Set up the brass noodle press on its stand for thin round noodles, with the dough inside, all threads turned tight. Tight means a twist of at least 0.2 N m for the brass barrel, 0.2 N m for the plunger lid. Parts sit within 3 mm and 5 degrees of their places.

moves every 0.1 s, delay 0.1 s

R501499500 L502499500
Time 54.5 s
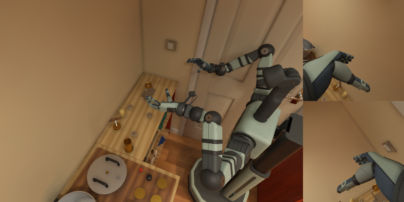C549 R570673477416490446451471582081t513490603i518589604m503590605r489590602e674649479 L508650393455500589589495545081t513510603i518411604m503411605r489410602e559674306

R501497500 L502497500
R502493500e499494501 L501493500e500494500
R502486499e498487502 L501486499e499487500
R502480499e498481502 L502480499e499480500
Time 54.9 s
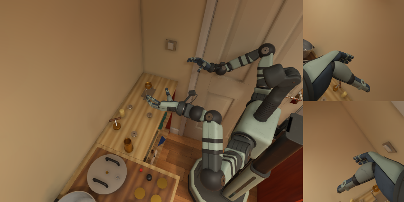C549 R570670477416490446451471582081t513490603i518589604m503590605r489590602e675646479 L508646393455500589589495545081t513510603i518411604m503411605r489410602e559671306

R502476500e499477499 L502476500e500477501
R501471500e501474495 L502470500e501474502
R501473500e501476497 L502473500e500476502
R501477499e499479500 L502477500e500478501
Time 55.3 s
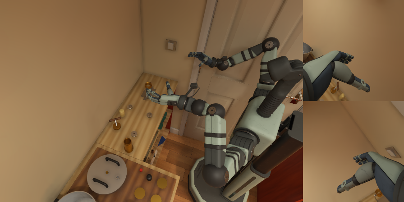C549 R570657477416490446451471582081t513490603i518589604m503590605r489590602e675636478 L509634393455500589589495545081t513510603i518411604m503411605r489410602e559661306

R502479500e499480501 L501479500e499480500
R501479500e498480501 L501479500e499480500
R501479500e498480501 L501479499e500480500
R502480500e498480501 L502479499e500480500
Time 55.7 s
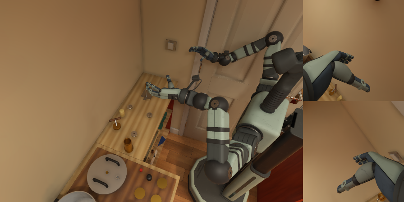C549 R570650477416490446451471582081t513490603i518589604m503590605r489590602e675627478 L508626393455500589589495545081t513510603i518411604m503411605r489410602e559652306

R502479500e499480501 L502478500e500479501
R502479499e499480501 L502479500e500479501
R502479500e498480501 L502479500e499480500
R501479500e498480501 L502479500e499480500
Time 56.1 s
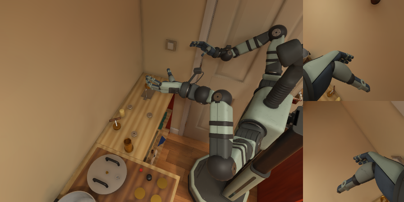C549 R570641477416490446451471582081t513490603i518589604m503590605r489590602e675618478 L509617393455500589589495545081t513510603i518411604m503411605r489410602e559643306

R501482500e497481503 L501482500e499481500
R502487500e496486505 L501487499e499485499
Re497493504
R501498499
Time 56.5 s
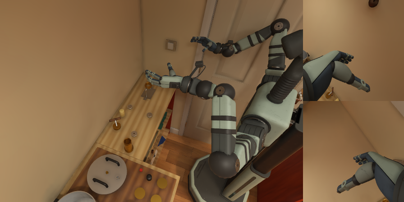C549 R570635477416490446451471582081t513490603i518589604m503590605r489590602e674612479 L508612393455500589589495545081t513510603i518411604m503411605r489410602e558636306

hold
L502498500
hold
R502499500
B501500504
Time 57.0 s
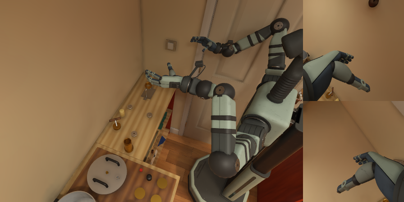C549 R570635477416490446451471582081t513490603i518589604m503590605r489590602e674612479 L508612393455500589589495545081t513510603i518411604m503411605r489410602e558636306

B504499513
B508499523
B512499533
B515499542
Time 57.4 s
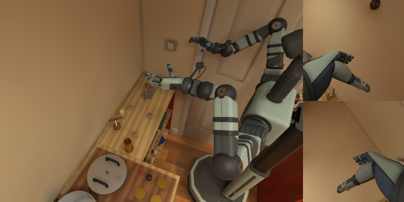C549 R564635474419490442447471579081t513490603i518589604m503590605r489590602e666612482 L507612387451500587587495549081t513510603i518411604m503411605r489410602e561636302

B517498550
B520498558
B522498566
B523498570
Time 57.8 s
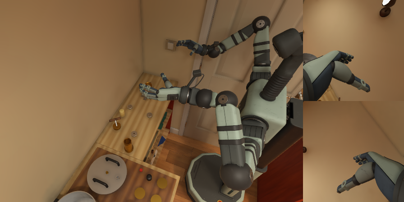C549 R544635464429490430435471570081t513490603i518589604m503590605r489590602e642612488 L501612369438500578578495562081t513510603i518411604m503411605r489410602e569636293

B525498575
B527499578
B528499582
B528498583
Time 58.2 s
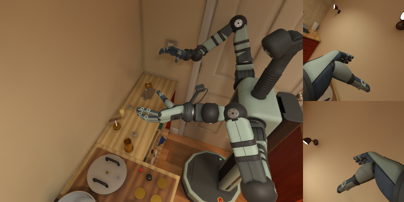C549 R519635443447490416421471554081t513490603i518589604m503590605r489590602e608612489 L499612341422500562562495578081t513510603i518411604m503411605r489410602e583636282

B528498581
B528498579
B526498576
B524498572
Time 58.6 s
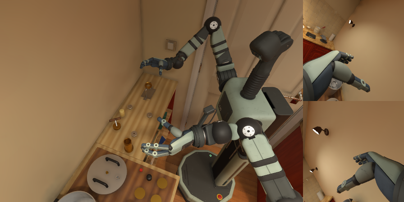C549 R496635412471490405409471530081t513490603i518589604m503590605r489590602e575612482 L504612309408500539539495592081t513510603i518411604m503411605r489410602e599636275

B523499568
B521499561
B518498553
B515498546
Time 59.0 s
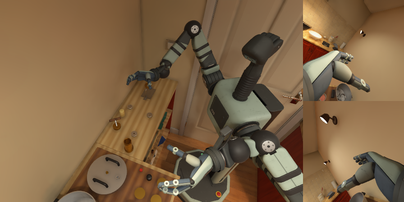C549 R486635388489490401405471513081t513490603i518589604m503590605r489590602e550612471 L513612287402500521521495598081t513510603i518411604m503411605r489410602e612636272

B512499537
B509499528
B506499518
B503500508
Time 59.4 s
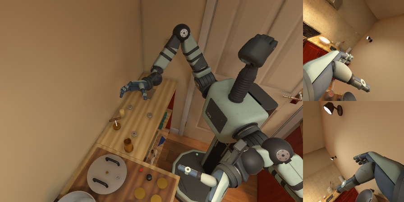C549 R483635376498490401405471505081t513490603i518589604m503590605r489590602e540612464 L519612278401500513513495599081t513510603i518411604m503411605r489410602e619636271

hold
hold
hold
hold
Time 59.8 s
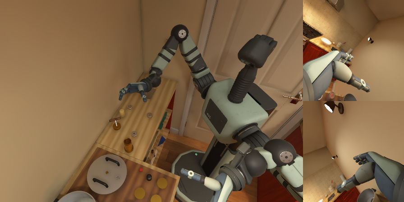C549 R483635375498490401405471504081t513490603i518589604m503590605r489590602e539612463 L519612278401500512512495599081t513510603i518411604m503411605r489410602e619636271

hold
R501505505502500501500t500501500i500499500m500499500r500499500
R503513511505500502500m500499500r500496500
R505524520510500503500t500515503i500491502m500494500
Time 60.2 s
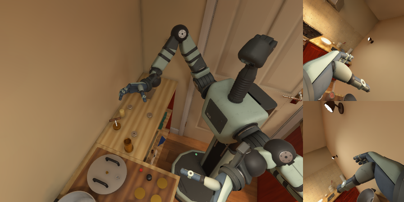C549 R483637376498492400405470504081t513490603i518588605m503589605r489589602e539613465 L519612277401500512512495599081t513510603i518411604m503411605r489410602e619636271

R505535527515500505500t500502501i500498501m500497500
R506542532518499506500m500498500
R506545533519499506500
R507547533520499506500e503504509
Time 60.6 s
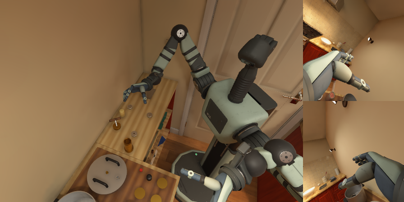C549 R485653388499515401407463496079t512494605i518586605m503585605r490586602e541616473 L519612278401500512512495599081t513510603i518411604m503411605r489410602e619636271

R507548533520498506500e497496490
R507547532520497506500e492496485
R506547532521497506500e491501493
R506547533520497506500e492506501
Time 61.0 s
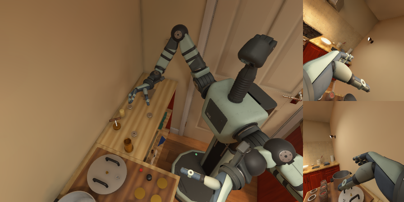C549 R488675402499543410411459481080t512493604i518586605m503585605r490586602e539616471 L519612278401500512512495599081t513510603i518411604m503411605r489410602e619636271

R507548534520497505500e491509503
R507549533520496505500
R507548532520495505500
R506548532521495504500
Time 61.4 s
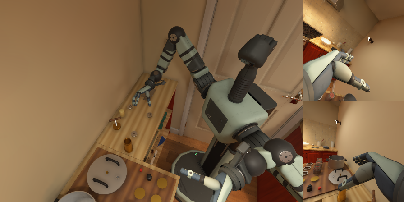C549 R490697417499567426416460465080t512493604i518586605m503585605r490586602e535620472 L519612278401500512512495599081t513510603i518411604m503411605r489410602e619636271

R506548531521495504500
R507549531520495504500
R507549531520495503500
R507548532520494503500e486517501
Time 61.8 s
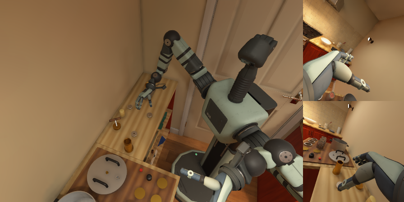C549 R493718431499586449421469448080t512493604i518586605m503585605r490586602e528627472 L519612278401500512512495599081t513510603i518411604m503411605r489410602e619636271

R506549531520494503500e486519502
R506548530520494502500e485521500
R506548530520494501500e483523497
R506545527518495501500
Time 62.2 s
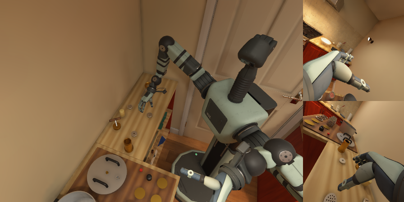C549 R496743447500598480428486432080t513493604i518586605m503585605r490586602e522636473 L519612278401500512512495599081t513510603i518411604m503411605r489410602e619636271

R505538522516495501500
R504528516512496501500
R503519510508498500500
R502509505504499500500
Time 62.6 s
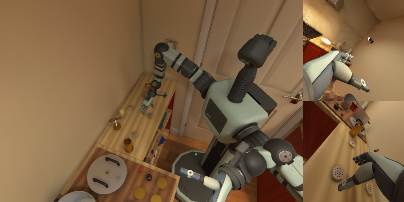C549 R497755454500600497432498427080t513493604i518586605m503585605r490586602e517644472 L519612278401500512512495599081t513510603i518411604m503411605r489410602e619636271

hold
R501500500
hold
hold
hold
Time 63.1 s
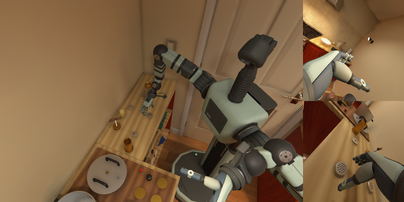C549 R497757455500600499432500426080t513493604i518586605m503585605r490586602e517644472 L519612278401500512512495599081t513510603i518411604m503411605r489410602e619636271

hold
hold
R502499501
hold
R502499500
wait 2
R502501497t500502500m500498500r500499500
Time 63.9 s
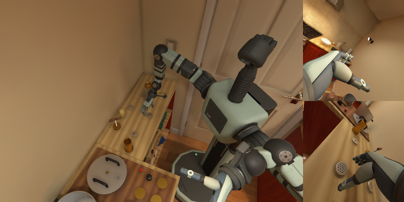C549 R497757455500600499432500426080t513493604i518586605m503585605r490586602e517644472 L519612278401500512512495599081t513510603i518411604m503411605r489410602e619636271

R504503493501500500500t500505500i500497500m500495500r500495500
R504509492t500508500i500493500m500492500r500492500
R503513494t500510500i500491500m500490500r500490500
R502515496t500511500i500490500m500489500r500489500
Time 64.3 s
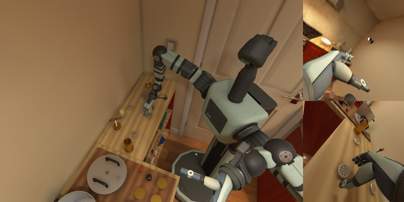C549 R498760452500600500432501426064t513501605i518578606m503577605r490578602e516647471 L519612278401500512512495599081t513510603i518411604m503411605r489410602e619636271

R501514499t500511500i500490500m500489500r500489500
R501511500t500511500i500490500m500489500r500489500
R501507500t500511500i500490500m500489500r500489500
Rt500510500i500490500m500495500r500495500
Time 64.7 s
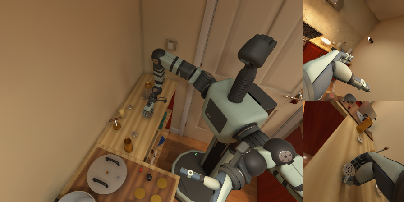C549 R498765451500600500432500426040t513513605i518566606m503564606r490564602e515652472 L519612278401500512512495599081t513510603i518411604m503411605r489410602e619636271

Rt500499500i500499500m500500499r500496500
Rt501506499i500497499m500498499
Rt501513497i500494498m500496499
Rt501517496i499491498m500495499
Rt501516497
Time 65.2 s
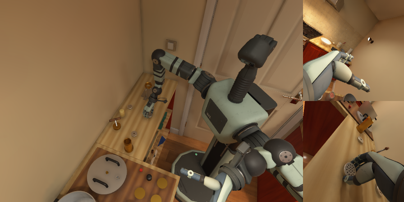C549 R498766451500600500432501426038t513514604i518565605m503564605r490560602e514652472 L519612278401500512512495599081t513510603i518411604m503411605r489410602e619636271

Rt501517497i499489499m501493499r500498500
hold
R501498500r500498500
R501493501i500489498
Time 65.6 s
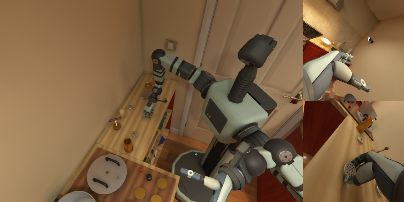C549 R498765451500600500432500426037t513515604i518565606m503564606r490558602e515652473 L519612278401500512512495599081t513510603i518411604m503411605r489410602e619636271

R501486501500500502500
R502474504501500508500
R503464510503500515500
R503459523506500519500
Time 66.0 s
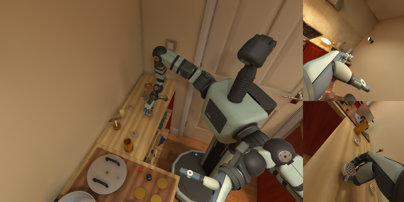C549 R498755454489599503433494426037t513514605i518565605m504564606r490558602e518644474 L519612278401500512512495599081t513510603i518411604m503411605r489410602e619636271

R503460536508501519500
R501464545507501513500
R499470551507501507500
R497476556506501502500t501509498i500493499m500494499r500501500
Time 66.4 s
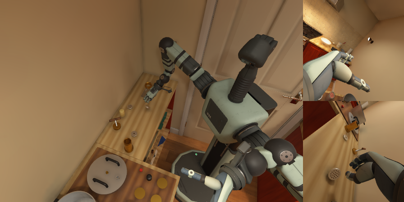C549 R498740472470594513433489426014t514530602i518555604m504558604r490558602e526635478 L519612278401500512512495599081t513510603i518411604m503411605r489410602e619636271

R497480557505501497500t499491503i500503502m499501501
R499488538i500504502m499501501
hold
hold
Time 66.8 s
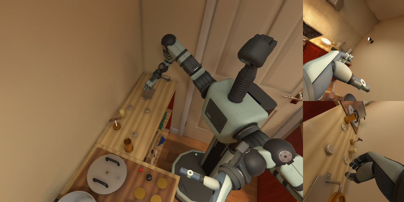C549 R497735488472594518433494426023t513522605i518557605m503557605r490558602e529632479 L519612278401500512512495599081t513510603i518411604m503411605r489410602e619636271

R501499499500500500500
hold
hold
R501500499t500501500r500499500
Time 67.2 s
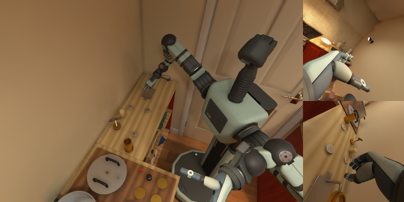C549 R497734488472595518433494426024t513521605i518557605m503557605r490558602e529632479 L519612278401500512512495599081t513510603i518411604m503411605r489410602e619636271

R500502494499500500500t500497500i500503500m500503500r500502500
R499506486498501500500t500494500i500507500m500507500r500506500
R498514473498502502500t500490500i500510500m500510500r500510500
R496521461497502504500t500489500i500511500m500511500r500511500
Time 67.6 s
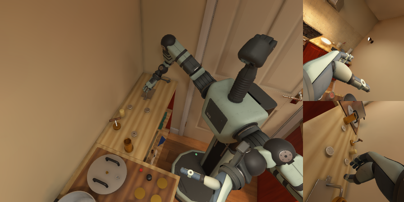C549 R496738482472595516432492427036t512516605i518564606m503564605r490564602e527634478 L519612278401500512512495599081t513510603i518411604m503411605r489410602e619636271

R495529457494503500500t500488500i500511500m500511500r500511500
R495534460492504493500t500488500i500511500m500511500r500511500
R495531473491503485500t500489500i500511500m500511500r500511500
R496524485492502480500t500489500i500511500m500511500r500511500
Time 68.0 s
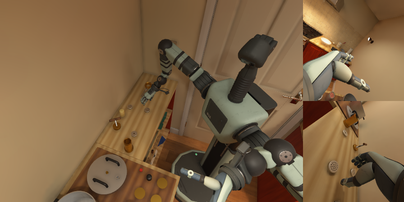C549 R494751466481598507428491432064t512501605i518578606m503578605r490578603e522642479 L519612278401500512512495599081t513510603i518411604m503411605r489410602e619636271

R497515494494501483500t500492499
R499508498496501489500
R501503500497500494500
hold
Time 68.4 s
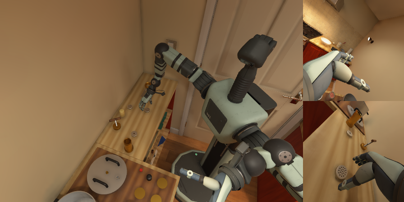C549 R494756464500600500426500433079t512494604i518585605m503585605r489585603e519644475 L519612278401500512512495599081t513510603i518411604m503411605r489410602e619636271

hold
hold
hold
R501507500t500503501m500498500r500499500
R501515500t500507501i500497500m500495500r500496500
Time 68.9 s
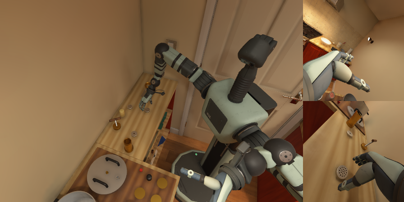C549 R494756464500600500426500433080t512493604i518585606m503585605r489585603e519645476 L519612278401500512512495599081t513510603i518411604m503411605r489410602e619636271

R501519500501501500500t500510500i500493500m500491500r500493500
R501518501t500511500i500491500m500490500r500490500
R501513500t500509499i500491499m500489500r500489500
R501508500t500509500i500490500m500489500r500489500
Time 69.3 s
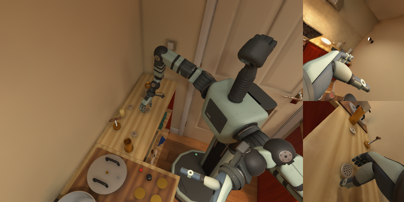C549 R494764464500600501426501433059t512505605i518577606m503575605r490576603e518652478 L519612278401500512512495599081t513510603i518411604m503411605r489410602e619636271

Rt500510500i500490500m500489500r500489500
Rt500511500i500489500m500489500r500489500
Rt500510500i500489500m500495500r500495500
R501500500t500501500i500499500m501500500r500496500
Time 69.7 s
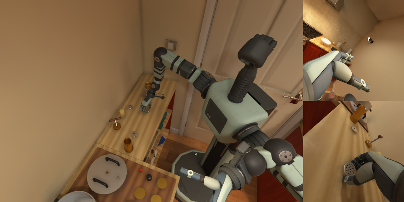C549 R494765464500600501426500433039t512513605i518565606m503563606r490563603e518652478 L519612278401500512512495599081t513510603i518411604m503411605r489410602e619636271

Rt501508498i500497499m501498499
Rt501515496i500494498m500496498
Rt501516496i499492498
Rt501517497i499489499m500493499r500499500
Rr500498500
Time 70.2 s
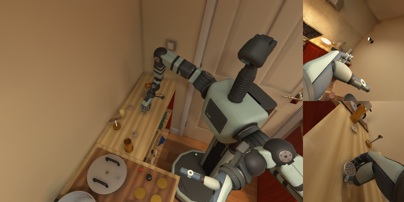C549 R494766464500600500426500433037t513515604i518566605m503564605r490560603e518653478 L519612278401500512512495599081t513510603i518411604m503411605r489410602e619636271

hold
R501499500i500489498m501493498
R501493500
R501486501500500502500
R503476507503501510500
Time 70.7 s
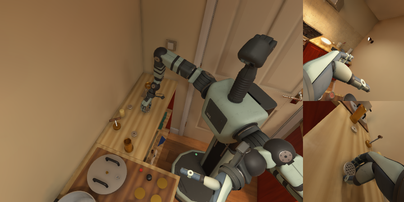C549 R494764464500600500426500433037t513514604i518565605m504563605r490558603e518650478 L519612278401500512512495599081t513510603i518411604m503411605r489410602e619636271

R505468515506502518500
R506464528509504521500
R506463541510505520500
R505465549508505512500
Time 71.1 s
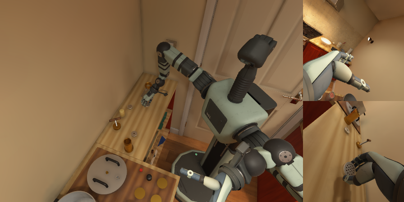C549 R494750473476596511424488436037t513514604i518565605m504563605r490558603e525643483 L519612278401500512512495599081t513510603i518411604m503411605r489410602e619636271

R503468553505505504500
R501470554500505495500
R501473554495505488500
R500479548490505483500
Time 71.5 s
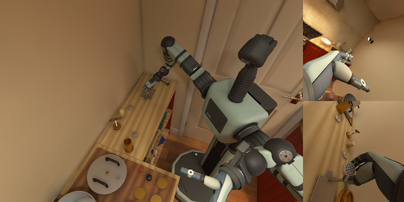C549 R496736499478596516419491442037t513514604i518565605m504563605r490558603e529636482 L519612278401500512512495599081t513510603i518411604m503411605r489410602e619636271

R500485540488504482500
R501492528490503486500
R502498516493502491500
R502502507
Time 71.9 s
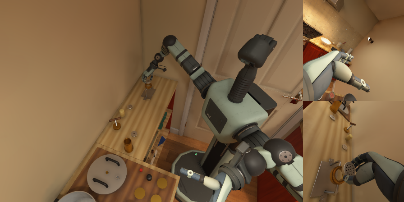C549 R496732511498600502416499446037t513514604i518565605m504563605r490558603e532639487 L519612278401500512512495599081t513510603i518411604m503411605r489410602e619636271

R501503501
R501502498
R501502499
hold
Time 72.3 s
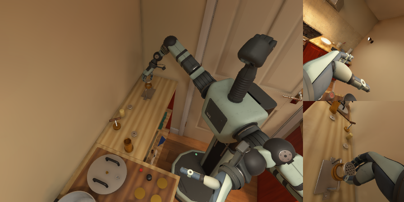C549 R496734512500600501416500446037t513514604i518565605m504563605r490558603e532640488 L519612278401500512512495599081t513510603i518411604m503411605r489410602e619636271

R501500500
hold
hold
hold
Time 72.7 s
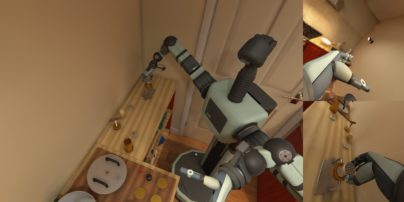C549 R496734512500600501416500446037t513514604i518565605m504563605r490558603e532641488 L519612278401500512512495599081t513510603i518411604m503411605r489410602e619636271

hold
R502499499
hold
hold
R501498499
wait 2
R501504499498500500500
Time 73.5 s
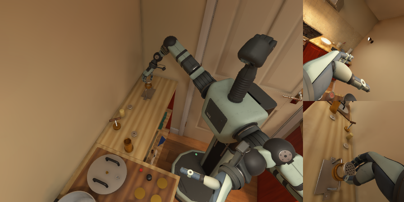C549 R496734512500600501416500446037t513514604i518565605m504563605r490558603e532641488 L519612278401500512512495599081t513510603i518411604m503411605r489410602e619636271

R501509499
R501510499
R500509499499500500500
R501508500
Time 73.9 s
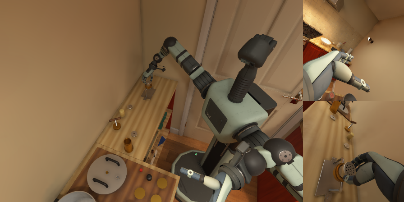C549 R496738511500600499416499446037t513514604i518565605m504563605r490558603e533644490 L519612278401500512512495599081t513510603i518411604m503411605r489410602e619636271

R502505500
R502502499
hold
hold
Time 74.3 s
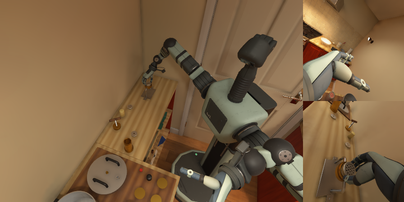C549 R496740511500600498416499446037t513514604i518565605m504563605r490558603e533645491 L519612278401500512512495599081t513510603i518411604m503411605r489410602e619636271

hold
R501499500500499500500t501513498i500493499m500495499
R501499500500497500500t500504500i500498500m500498500
Rt500499500i500501500m500501500
R501498499500498500500r500501500
